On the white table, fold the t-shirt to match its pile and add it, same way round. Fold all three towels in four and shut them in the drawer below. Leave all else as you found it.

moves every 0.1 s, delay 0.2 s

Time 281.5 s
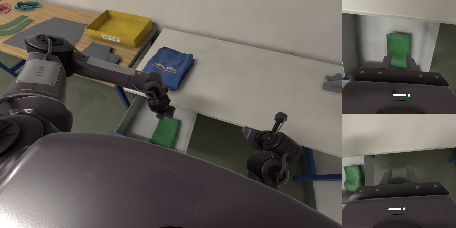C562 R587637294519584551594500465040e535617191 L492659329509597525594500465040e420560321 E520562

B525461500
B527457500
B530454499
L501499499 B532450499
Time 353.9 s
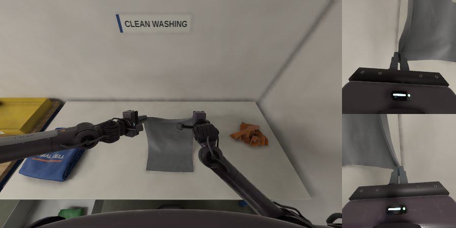C550 R530635351501562579500421562003e579623239 L467635352543556571500579438006e378563268 E500550

R501519516495500500500 L501519518494500500500
R501521516495500500500 L501521518495500500500
R500521517495500500500 L501521519496500500500e517506520
R500521518496500501500 L500521519496500501500
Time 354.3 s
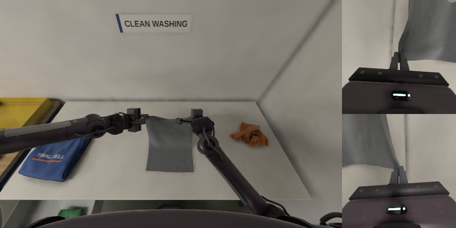C550 R530644360501568573500427568003e571625242 L467644361543562566500573431006e384565275 E500550

R501522517496500501500 L500520519496500501500
R501520514496500500500 L501521515495500500500
R501514499497500500500 L501515501496500500500
R501509484498500500500 L500509485
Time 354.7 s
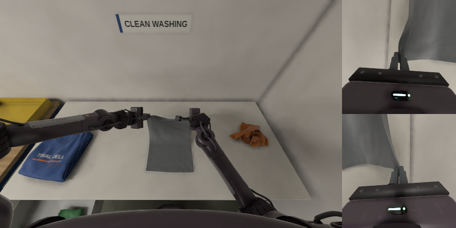C550 R530654367501573568501432573003e564624247 L467654370543566561499568427005e391569282 E500550

R501507476498500500500e501504487 L500506476498500500500
R501507476498500500500 L500507475
R501513476 L501513476499500500500
R501518476 L501518476e499505497
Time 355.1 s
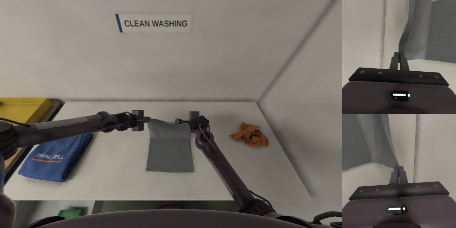C550 R530659362501576565501435576003e565626242 L467659364543569558499565424005e389570279 E500550

R501519475 L501519475
R501518474 L501518474
R501519473 L500518473
R500519473 L501518473
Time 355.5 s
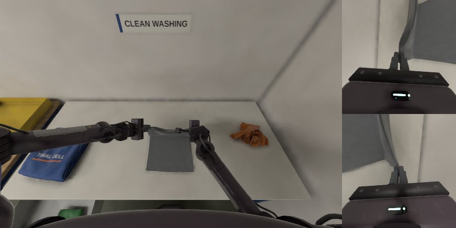C550 R530666351501576564501436576003e569626233 L467667354543569558499564423005e387573276 E500550

R501519474 L500518473
R501519475e503498482 L501518474
R501520475e502498483 L501520475
R500521475e503498484 L501522476501500500500
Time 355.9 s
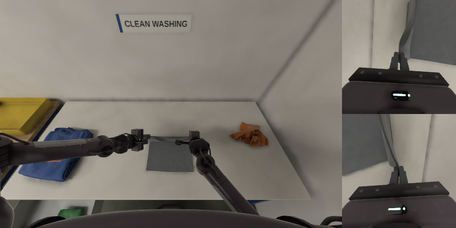C550 R530675340501576565501435576003e572625225 L467675343543569558499564423005e387577274 E500550

R501522476501500500500 L500522476
R501522477 L501522476501500500500
R501522476501500500500 L501521476502500500500
R500522476 L500522476e507514498
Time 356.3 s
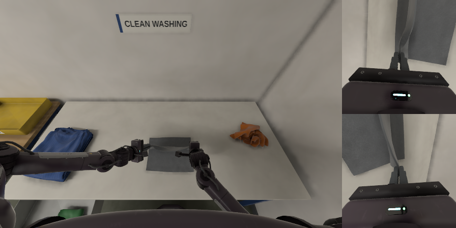C550 R530685330501576565501435576003e574624218 L466685332543569559500565424005e388583271 E500550

R501522476501500500500 L501522476501500500500
R501521477501500500500 L501520478
R501513486501500500500 L501512486501500500500
L500503495
